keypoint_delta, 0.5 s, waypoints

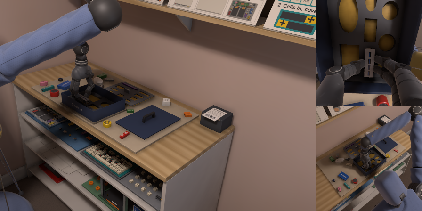R -349 727 1435, -1 100 -1, -67 -1 -75, 20, tips 0 -22 176, 15 21 178, -15 21 178. Base. Camera 782, 3 47 88, 100 -7 0

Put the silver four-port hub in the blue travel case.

R500503500491500488510500510t500512496i500490497m500490497
